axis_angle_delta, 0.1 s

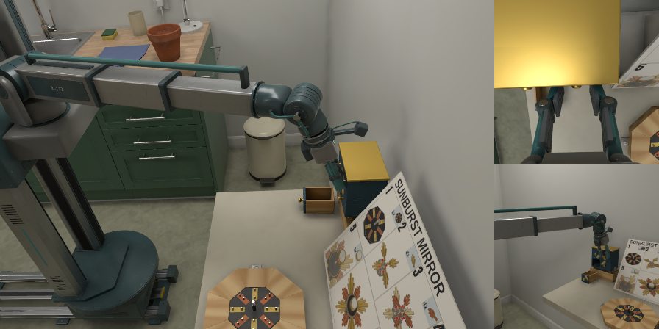R 933 -335 992, 37 -1 -93, -3 -100 0, 34. Camera 788 -1044 1619, -8 78 -62, 100 3 -9

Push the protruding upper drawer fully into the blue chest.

position: -0.3 0.0 0.0; rotation: -0.11 -0.99 -0.06 0.2
